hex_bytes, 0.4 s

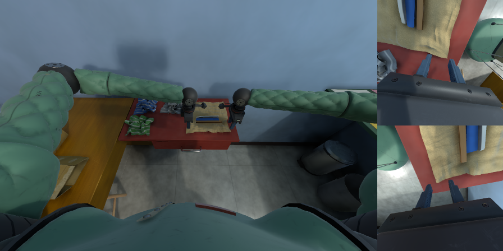R 258 604 479, 0 100 -1, 1 1 100, 41. L -1 603 484, 0 100 0, -1 0 -100, 42. Base. Head 0 52. Camera 1433, 0 79 61, 100 0 0

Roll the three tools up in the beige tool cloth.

80B80384D7E6804800A0A80E82A85B8008008009E8800800800800800
